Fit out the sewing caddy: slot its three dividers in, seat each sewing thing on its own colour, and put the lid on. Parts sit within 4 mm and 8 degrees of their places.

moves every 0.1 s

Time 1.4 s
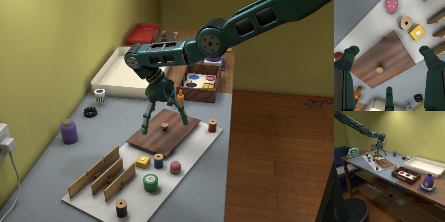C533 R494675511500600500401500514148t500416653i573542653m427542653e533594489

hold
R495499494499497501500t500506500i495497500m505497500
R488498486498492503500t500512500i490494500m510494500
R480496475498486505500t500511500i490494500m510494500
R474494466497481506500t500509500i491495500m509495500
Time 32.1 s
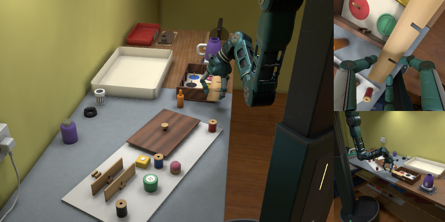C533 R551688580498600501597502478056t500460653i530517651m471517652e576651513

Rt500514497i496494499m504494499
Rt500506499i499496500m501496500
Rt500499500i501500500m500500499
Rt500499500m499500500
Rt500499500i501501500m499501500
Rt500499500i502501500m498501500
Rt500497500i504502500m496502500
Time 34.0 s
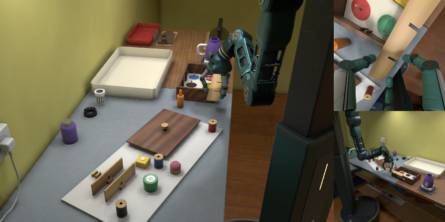C533 R551685580498600501597502478071t500456653i538522653m462522653e576651514

R500482500
R500482502500499500500
R503489512506493500500
R506496525514486499500
R509499536521480498500
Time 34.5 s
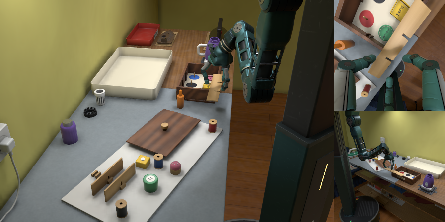C533 R553678586498599511599503488071t500456653i538522653m462522653e576650519

R509497542526477498500
R508493544528476498500
R508490544529475497500
R507487542531476496500
R506484538532477495500
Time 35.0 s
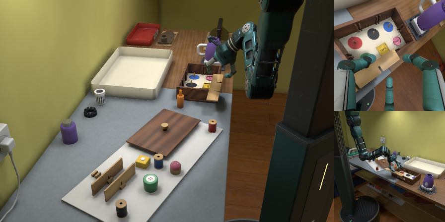C533 R556674608488584552596495529071t500456653i538522653m462522653e578649522

R505482533532478494500
R505480529532478494500
R505480524532479493500
R505480520532480492500
R505480514533481492500
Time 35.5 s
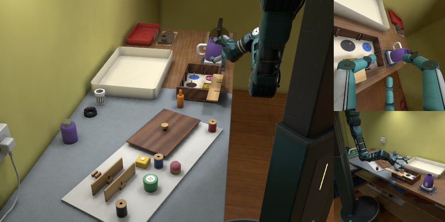C533 R559663626467545583576460552071t500456653i538522653m462522653e581649525

R505480508533481491500
R505483502534482489500
R506485497534484489500
R507489491533485488500
R507492486534485487500
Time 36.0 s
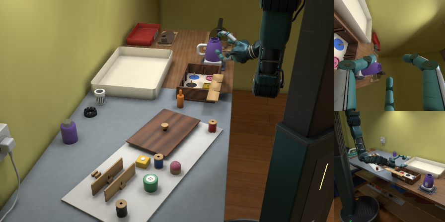C533 R562652627440496580546417530071t500456653i538522653m462522653e585649524

R507497482534486486500
R507502478533487485500
R507508475533488484500
R507513472533489483500
R508519470533491481500
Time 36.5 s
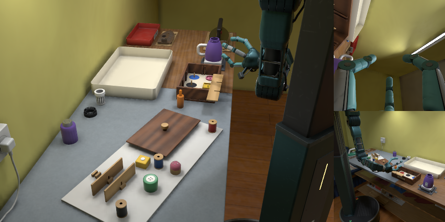C533 R565653614419474552518404479071t500456653i538522653m462522653e587649521

R508525469533492480500
R507530469532492479500
R507533469531493477500
R507536472528495477500
R507535476525496479500
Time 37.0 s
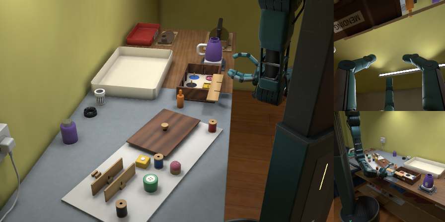C533 R569670597405487527490430429071t500456653i538522653m462522653e587650515

R506529481519497483500
R504522487513498487500
R502512494507499493500
hold
hold
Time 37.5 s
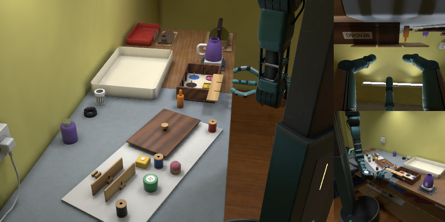C533 R571680591403500523480450416071t500456653i538522653m462522653e586651513

hold
R500502500
R500509500e500509500
R500517500e500518500
R500521500e500522499
R500519500e499521499
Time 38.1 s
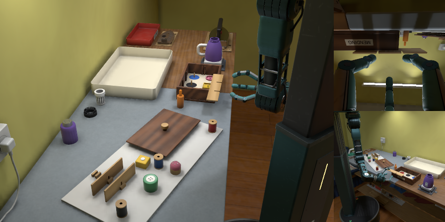C533 R571687591403500523480450416071t500456653i538522653m462522653e586657513

R500513500e499515499
hold
hold
hold
hold
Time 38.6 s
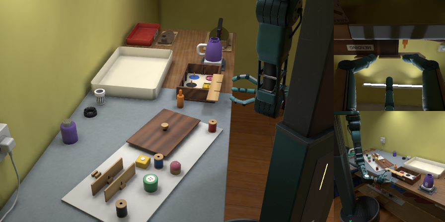C533 R571690591403500523480450416071t500456653i538522653m462522653e586661513

R495500501t500501500i499499500m501499500
R491500502t500507500i494497500m506496500
R489500502t500512500i490494500m511494500
R489500502t500512500i489494500m511494500
R489501502501500499500t500512500i489494500m511494500
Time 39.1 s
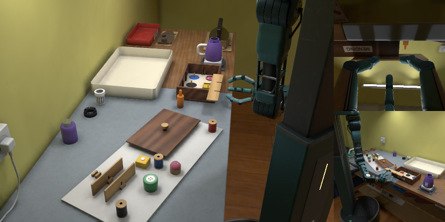C533 R567690592403500523480450416051t500467653i529517653m471517653e585661512

R489501502t500503499i497498499m504498499
R489500502500500500500t500507498i492495497m509495497
R490500502t500503500i497498500m503498500
R494500501t500504499i496498499m504498499
Rt500499501i501501501m499501501
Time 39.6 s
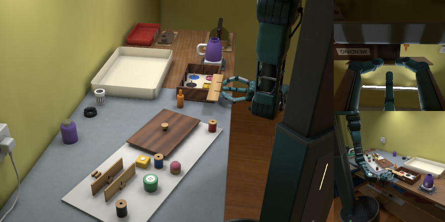C533 R562690593403500522480450416032t500475652i521512652m479512652e583661511

Rt500501500i498499500m502499500
Rt500505499i493496498m507496498
R500500501t500501500i499499500m501499500
R497500501t500498501i502501501m497502501
R493500502
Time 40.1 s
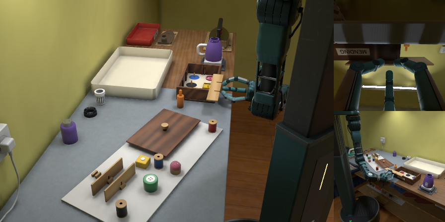C533 R561690593403500522480450416028t500477652i519511651m481511651e583661511

R492500502
R492500502
R493500502
R494500502
R496500501
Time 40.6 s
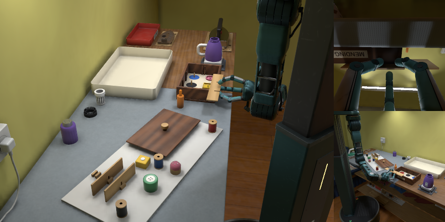C533 R558690594403500522480450416033t500475653i521512652m479512652e582661510

hold
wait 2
Rt500505500i496498500m504498500
hold
Rt500505500i496498500m504498500
Rt500505500i496498500m504498500
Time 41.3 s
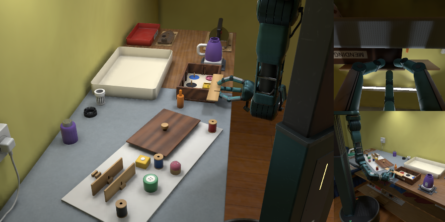C533 R557690594403500522480450416024t500480653i518510652m482510652e582661510

Rt500505500i496498500m504498500
Rt500505500i496498500m504498500
Rt500505500i496498500m504497500
Rt500505500i496498500m504497500
Rt500505500i496498500m504497500
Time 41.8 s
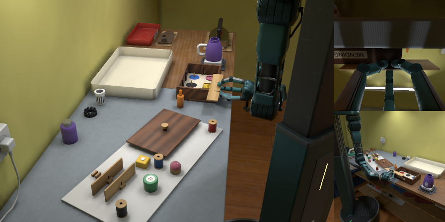C533 R557690594403500522480450416011t500488653i512507652m487507653e582661510

Rt500506500i496498500m505497500
Rt500500499i496497500m500500499
Rt500499499i495497500m500500499
Ri495497500
Rt500505498i496498497m507496497
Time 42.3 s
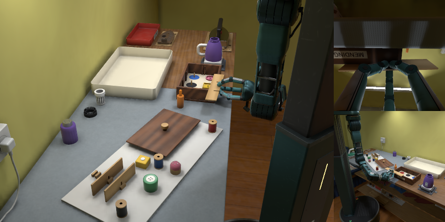C533 R557690594403500522480450416007t500489652i507504654m487508653e582661510

Rt500511495i490494492m514492492
Rt500515492i484491487m520488487
Rt500514492i483490487m521488487
hold
Rt500513493
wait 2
R500494502
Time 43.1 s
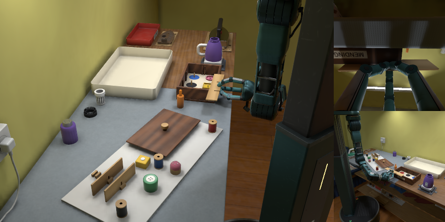C533 R557690594403500523480450416001t500493651i506503651m489506652e582661510

R500486503500499500500
R500477505500497499500
R498472506500495497500
R495471508499493493500
R492475509497492489500
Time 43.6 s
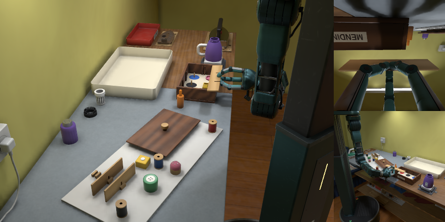C533 R556678597401506516484451415001t500493651i506503651m489506652e583661513

R491483509495492486500
R491491509495493485500
R492496510496494484500
R493499511496496484500
R494500512496497484500
